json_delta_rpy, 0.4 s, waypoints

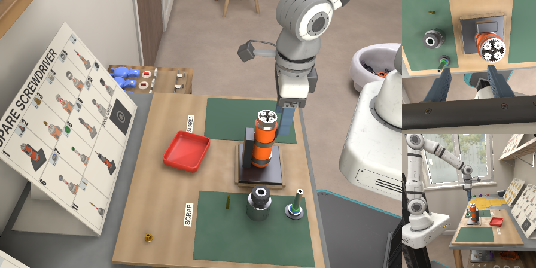R 305 308 211, 0 1 -100, 37 -93 -1, 56. Camera 201 911 734, 31 -65 -70, -90 -43 1

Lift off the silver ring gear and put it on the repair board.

{"arm": {"position": {"x": 37.1, "y": -29.2, "z": -16.6}, "rotation": {"roll": -0.4, "pitch": -0.2, "yaw": 0.0}}}
